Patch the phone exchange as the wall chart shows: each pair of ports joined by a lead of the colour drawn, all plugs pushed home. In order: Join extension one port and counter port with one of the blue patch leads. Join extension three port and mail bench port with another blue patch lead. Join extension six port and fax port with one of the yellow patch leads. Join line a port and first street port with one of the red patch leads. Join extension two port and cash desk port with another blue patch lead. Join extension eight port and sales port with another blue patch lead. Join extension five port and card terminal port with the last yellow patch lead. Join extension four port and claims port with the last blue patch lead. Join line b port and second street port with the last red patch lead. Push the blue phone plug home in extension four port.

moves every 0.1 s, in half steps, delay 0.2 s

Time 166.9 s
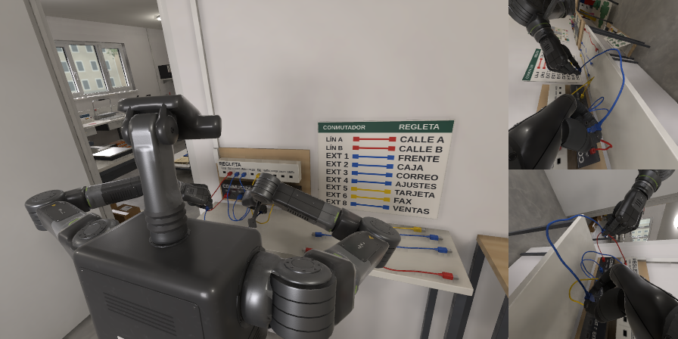C521 R493618457536576555416500555002t517535624i516560625m506546562r490543555l478542550e563606383 L440620474516577562403501525002t515465624i516440626m507455563r490457556l478458551e341580420

R421508565503484500500t501519492i503480492 L436508522500518500500t501493498i501507498
R440512568503486500500 L446506518501514501500t500491498i501509498
R466516571503488500500t501519492i504480492 L462504512501510501500m500499499r500499499l500500499
R494522575t501520492i504479491 L480502505501506501500
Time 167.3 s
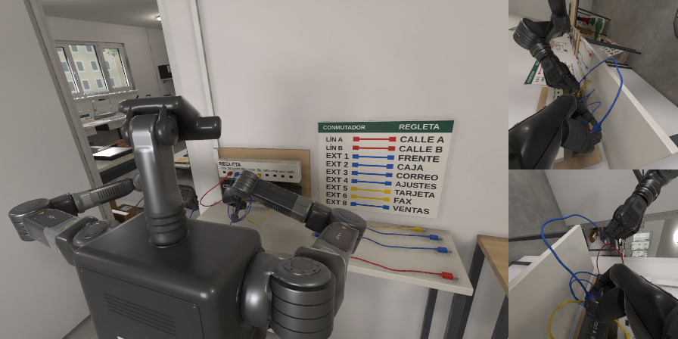C521 R474620471530575559410501544002t517536624i515560625m506546562r490543555l478542550e548604394 L426622479524577559407501537002t515465624i515439626m507456566r490458559l478459553e336582412

R517526575t501521492i504478491 Lt501493498i501508497
R528528573i503476490 Lt501495499i501506498
R529526569 L500498497i501505498m500501501r500501501l501500501
R524520557 Lm500501502r500501502l501500502
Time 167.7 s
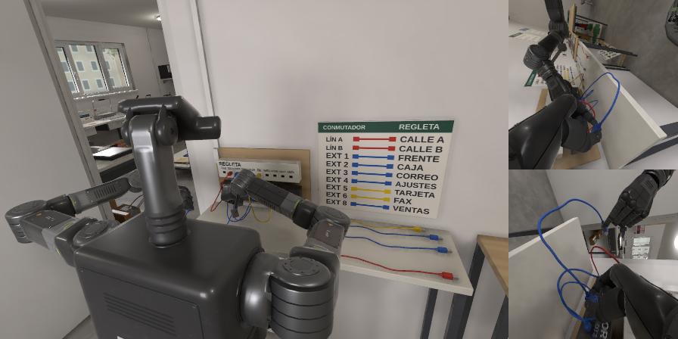C521 R472624484528574561409501541002t516536624i516560625m506546562r490543555l478542550e540604399 L422623481526577559408500540002t515464624i515439626m507455565r490457558l478459552e335583410

R519514540501500501500
R511506523t505519493i498480491 Lm500500502
R508502512t505512497i496487495
Rt505506499i495493497 L503496497t500494498i501506498
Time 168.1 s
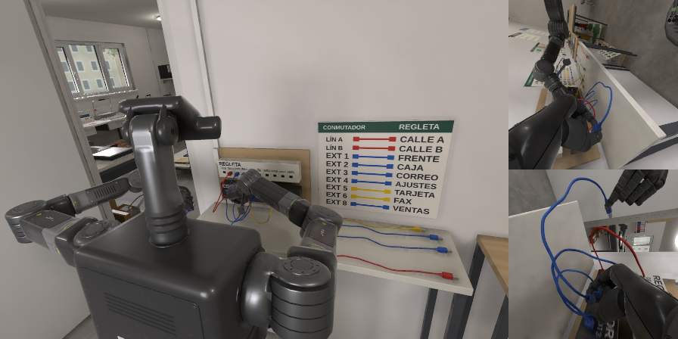C521 R476629497527574561409500540000t511537623i522557626m506546562r490543555l478542550e535604401 L422623481526577559408500540002t515465625i516439626m507456566r490458559l479459554e335583410

Li501507498
Rm500499501r500500501l501499501 Lm499500499
Rt502508498i500492498m500499502 Lt501493498i501508498r500500499
Lt501492498i501509498m500500498l500500499
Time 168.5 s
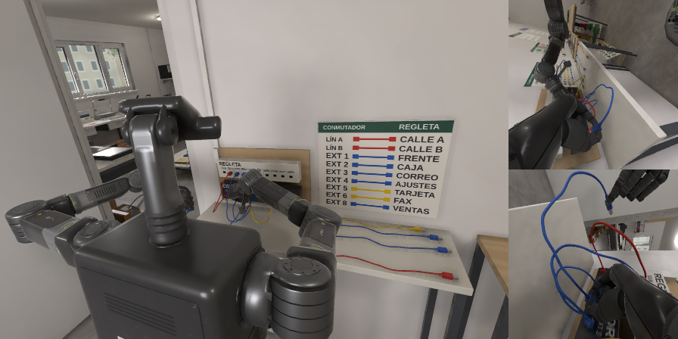C521 R477630498527574561409500541003t514534624i516559625m506546562r490543556l478542550e535604401 L422623481526577559408500540002t515464624i516439626m507456568r490458560l479459554e335583410

Ri501492498r500500501l500500501 Lm500499498r500499498l500500498
Rm500500501
R503498497t501507498i501493498m500500501r500500501 L502496496i501507498
R504498496m500500502r500500501l501499501 L503496494t500494498i501506498
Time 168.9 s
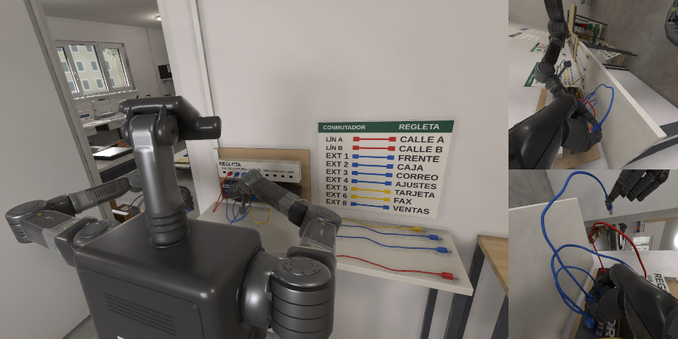C521 R477630498527574561409500541003t514534624i516559626m506545564r490542557l478542552e535604401 L422623481526577559408500540002t515465625i515440626m506456565r490458558l478459553e335583410

R504498496t502506498i501494498r500499502l501499502 Lt500495498i501505498m500501501r500501501l500500501
Rm500500502 Lm500501502
Lr500501502l501500502
Rt501507498i501493498 Lt501491498i501508498r500500501l501500501
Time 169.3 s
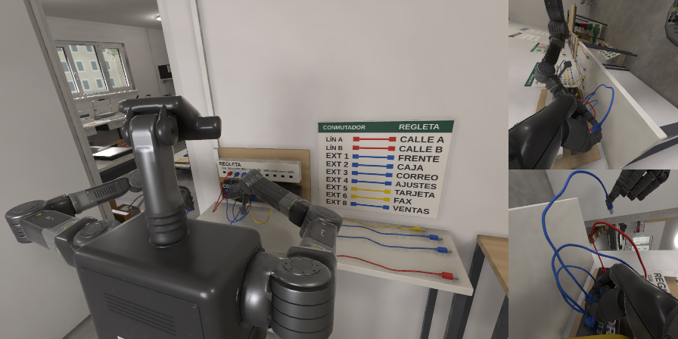C521 R477630498527574561409500541003t514534624i516559626m506544565r490542558l479541553e535604401 L422622481526577559408500540002t515465624i516439626m506455565r490458558l478459552e335583410

Rt501510498i501490497 Lt501489497i502511497m500500498r500499499l500500499
R500496503501500501500t502516496i502485495m500500499r500501499l500500499 Lt501488497r500499498l500499498
R501496507501500504500t502517495i503483494m500500498r500501498l500501498 Lt501490497m500500497r500499497
R500496511503500506500t502517494m500500497e493490504 Li501510497m500499498l500499498
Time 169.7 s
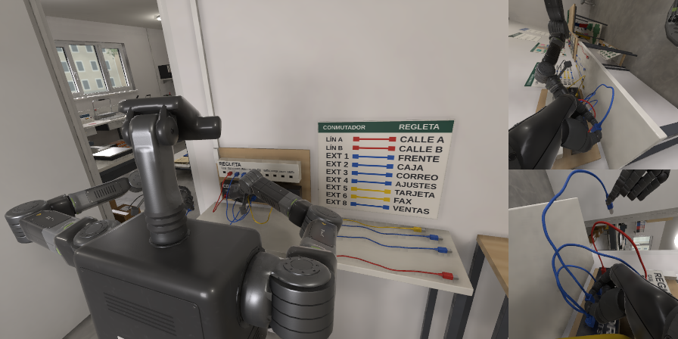C521 R477630498527574561409500541003t514534624i516559626m506544567r490542559l479541554e535604401 L422622481526577559408500540001t515464624i516439626m506456566r490458559l478459553e335583410

R501498513t502517494i503482493r500501498e494484506 Lt500492497i500509497
R501498513501500501500l500500499e493482507 Lt500493498
R503500511e491486508 Li501508498l501500501
R503496511e493482507 Lm500500501r500500501
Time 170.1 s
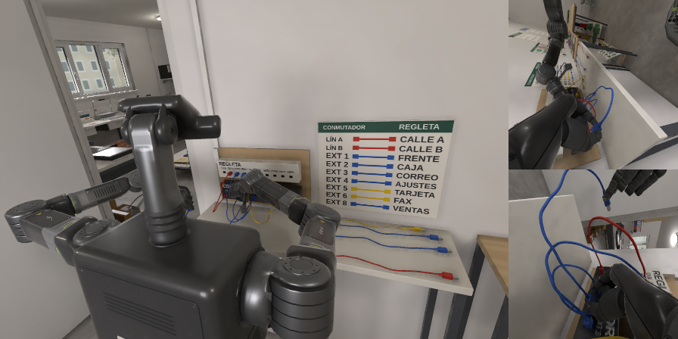C521 R477630501525574562409497541002t514535624i517559626m506544564r490543557l478542552e534602401 L422622481526577559408500540002t515464624i515439626m506455563r490457556l478458551e335582410

R505496509501498501500t503521492i503479491m500501499r499500499e497482506 Li501507498
R508494509503494500500t503524490i504476489e501484501 Ll500501501
R514492509504492499500t502528488i505473487e506486500 Lt501493498m500500501
R514492506504492499500t503530486i506470485 Li501507498r500501501
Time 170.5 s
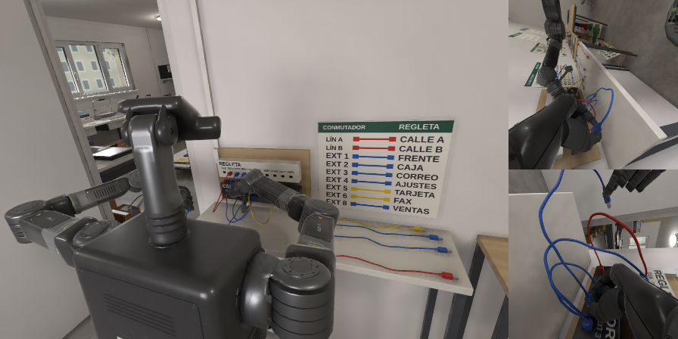C521 R477630503525574563408497540002t516535625i516558626m507545563r490543556l478541551e534599402 L422622480526577559408500540002t515464624i515439626m506455564r490457557l479458552e335583410

R514494506t503533484i506467482 Lm500501502
R513496505501498499500t503534483i506466481 Ll501500501
R510496504
R508496503499500501500
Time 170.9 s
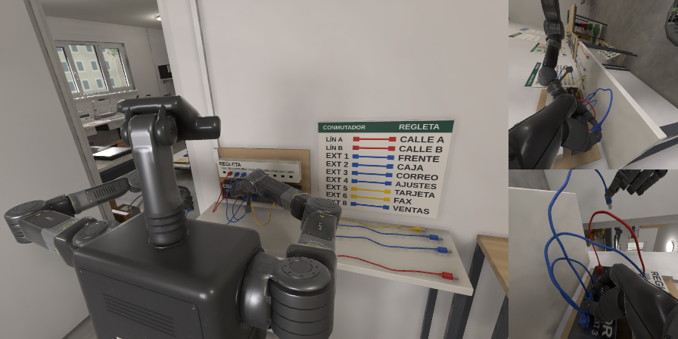C521 R478629504522571567406497535001t516536624i516558626m507545563r489543556l478541551e536598402 L422622480526577559408500540002t515464624i515439626m507456565r490458558l478459553e335583410

hold
hold
hold
R511498506501500499500
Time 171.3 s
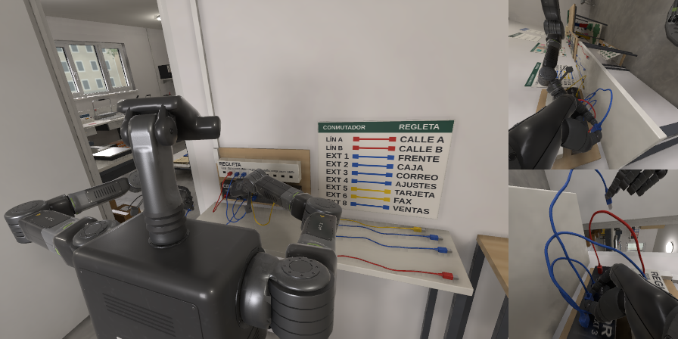C521 R478629504522571567406497535001t516536624i516558626m507545563r489543556l478541551e536598402 L422622480526577559408500540002t515464624i515439626m507456566r490458559l479459553e335583410

R513498507504500499500
R514498512509502497500
R518500516509502497500
R521500519506502497500
R522502520504502499500
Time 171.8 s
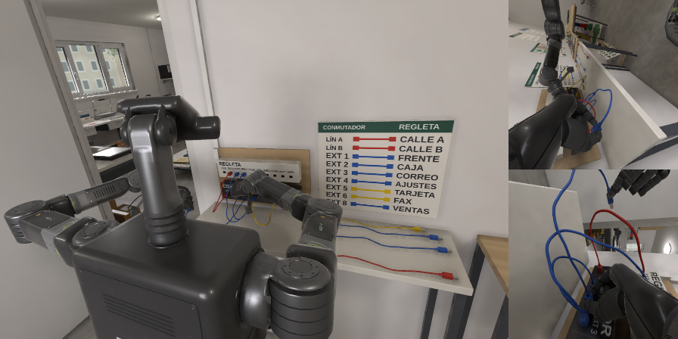C521 R478629504522569569406496534001t517536624i516559626m507545563r489543556l478541551e536599401 L422622480526577559408500540002t515464624i515439626m507456566r490458559l479459553e335583410

R519502517
hold
hold
hold
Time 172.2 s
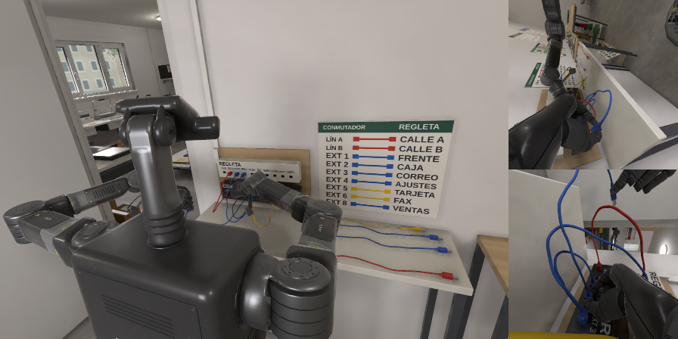C521 R479629506523565572406496534001t518536624i516559626m507545563r489543556l478541551e536599401 L422622480526577559408500540002t515464624i515439626m507456566r490458559l479459553e335583410

R514500509t502533484
R508500506t500525490i504474488m500500502r500499502l500500501
R503500500t498508497i501491496m500498507r501498506l500499503
R499498496t497495500i499503499m500499507l501498507
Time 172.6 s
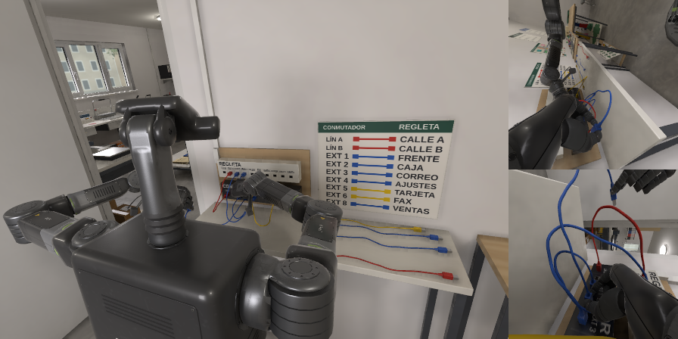C521 R479629505524565572406496534001t518536624i516559626m507545563r489543556l478541551e536599401 L422622480526577559408500540002t515464624i515439626m507456566r490458559l479459553e335583410

Rt497494500i498505499m500499508r500499507l501498507
R500498497t498494500i499505500
Rt498495500m500499504r500499503l500500503
Rt498495501m500500502r500500502
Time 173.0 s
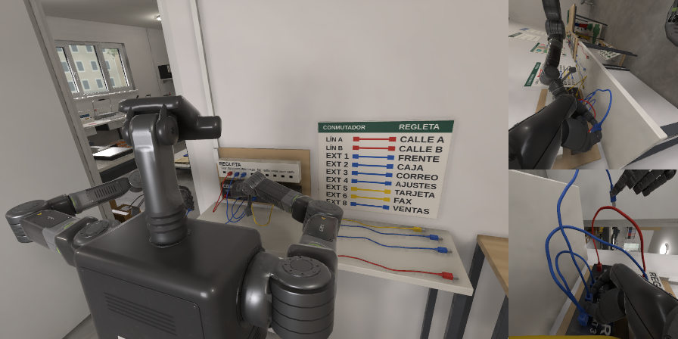C521 R479629505524565572406496535005t516533624i515562625m507544571r490541564l479539558e536600401 L422623481526577559408500540002t515464624i515439626m507456566r490458559l479459553e335583410

Rt499495501
Ri499503501
Rt500495501
R502494496i499504501
R500490494t500495501
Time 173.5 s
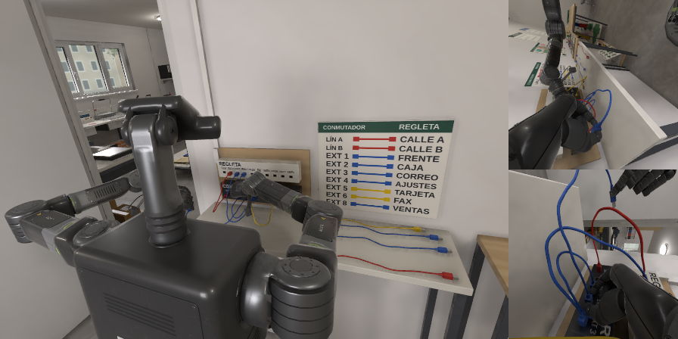C521 R478629505524565572406496535007t514531624i515563625m507543574r490540566l479539560e536600401 L422622481526577559408500540002t515464624i515439626m507456566r490458559l479459553e335583410

R498478486t500495501
R494466473
R490456452i500499500
R488456429t500502500i500498500
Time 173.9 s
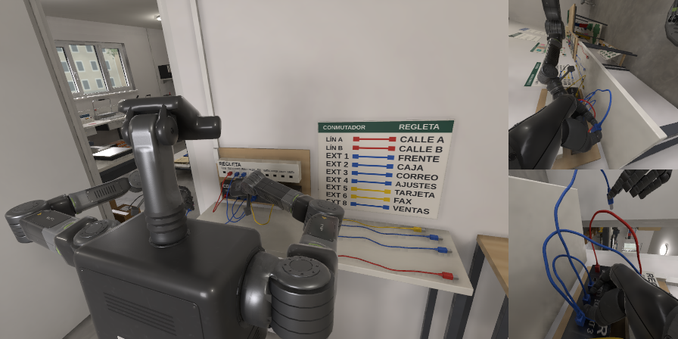C521 R478627504524565572406496535013t514527625i515566626m507544574r490541566l479539560e537599401 L422623481526577559408500540002t515464624i515439626m507456566r490458559l479459553e335583410

R490454411497504500500t500504499e540486484 L508484500
R495456399494512500500t501504499e540484484 L518464505
R507460394491522503500 L532438511500502500500
R517464393487532504500 L544416514e524482543
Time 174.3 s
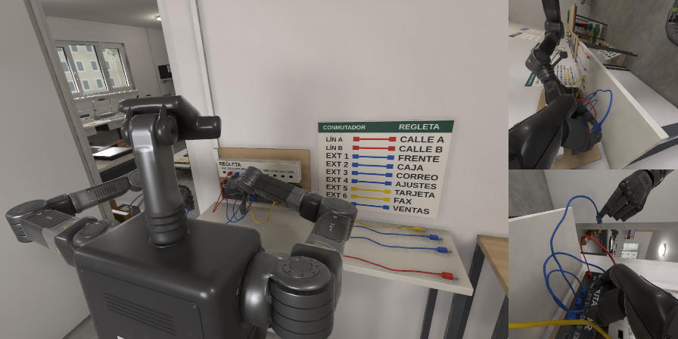C521 R476618489525566571407497537011t514528625i515564626m507544574r490541566l479539560e544597398 L423621481526577559408500540002t515464624i515439626m507456566r490458559l479459553e335582410

R524464392484538507500 L552400520e533470552
R524464392484540507500 L553398521e540464553
R522470407486536505500e503484500 L553416527e545466553
R516476430489526503500e497482506 L551442537500500500500e550470552
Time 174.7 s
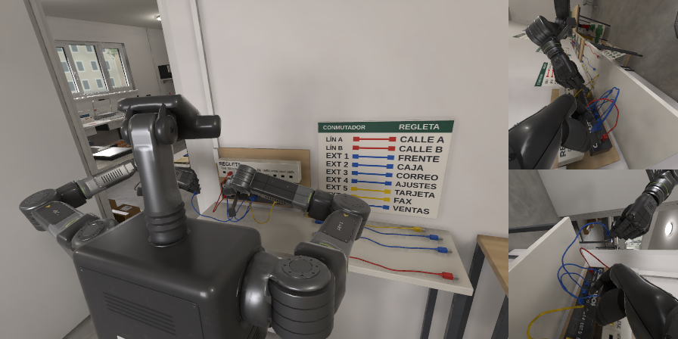C521 R479611467537572558417497556009t515530624i515564626m507544574r490541566l479539560e551594395 L432604485526577558409500541002t515464624i515439626m507456566r490458559l479459553e340579418

R511488456492516500500 L547478552499500501500e551480551
R505494479 L544504563497500503500e554488551
L541522569497500503500e555492549
R500498497 L539528567496500501500t499492497i501508498e557494545
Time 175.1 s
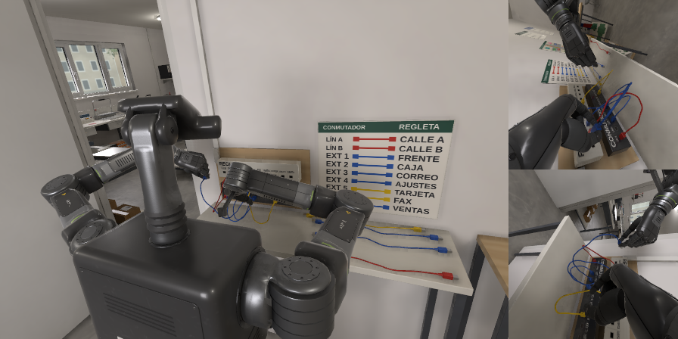C521 R483607454544576547427500569009t515530624i515564626m507544574r490541566l479539560e552591395 L442595494526578557409500541002t515464624i515439626m507456566r490458559l479459553e350573429

L534524559t500491497i502509498m500499499r499499499l500500499e551502537
L529518545499500501500t500489497i502510497m500499498r499499498
L521508527t501488496i502513496l500499498
L511502512t501493498i501508498m500500498
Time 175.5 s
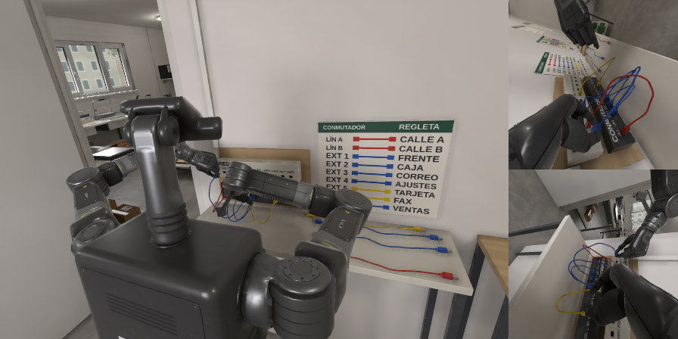C521 R483607454545577547428500569009t515530624i515564626m507544574r490541566l479539560e551591396 L449601507525580555409500541001t514464624i516439626m507456565r490458558l479459553e362572439

Lt501495498i500506498m500501500l501500500
L501498499m500500501r500500501l500501501
Lm500500503r500501502l500501502
Lt502493498
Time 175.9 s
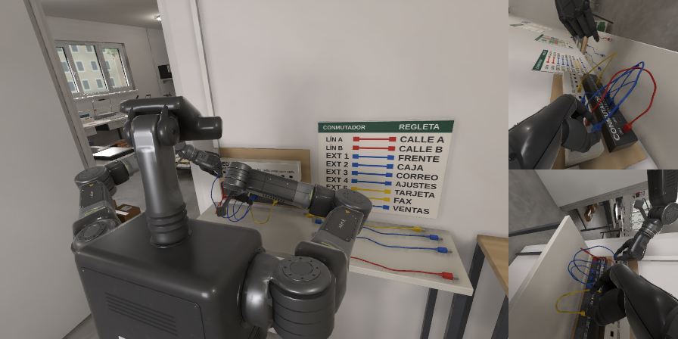C521 R483607454545576547428500569009t515530624i515564626m507544574r490541566l479539560e551591396 L451602510525580555409500541002t514464624i516439626m507456564r490457557l479459552e366572441

Lt502491498i501509498m500500501r500500501
Lt502488497i502512497m500500499r500499499l501500499
L503498500500498497500t502484495i503516495m500500498l501499499
L504498502499498496500t502484494i503517494m500500498r500499498l500499498
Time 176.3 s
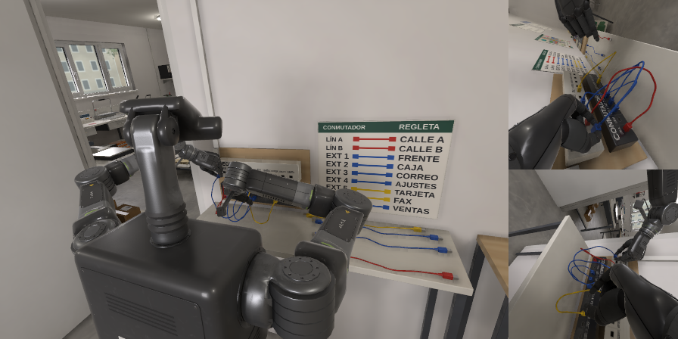C521 R483607454544577547428500569009t515530624i515564626m507544574r490541566l479539560e551591396 L451602510525580555409500541002t515464624i515439626m507456566r490458559l478459553e366572441

L507500504499498496500t502483494i503518494m500499498
L510500507
L510500507
L511498506500500500500
